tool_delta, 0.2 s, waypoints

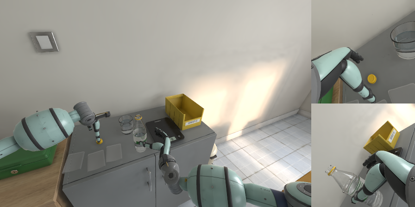R -30 434 445, -78 6 62, 62 1 78, 92, tips 15 -7 124, 21 100 125, 4 101 125, -12 101 122. L -308 478 517, 0 100 -1, 44 -1 -90, 96, tips 16 12 123, 24 -106 124, 6 -106 125, -10 -40 67. Camera 552, 0 50 86, 100 1 0

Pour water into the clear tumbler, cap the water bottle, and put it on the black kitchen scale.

R498499507500500500495t500505501i500498500m500499500r500498500 L500500503500500500495t499490501i500505501m500506500r500500499
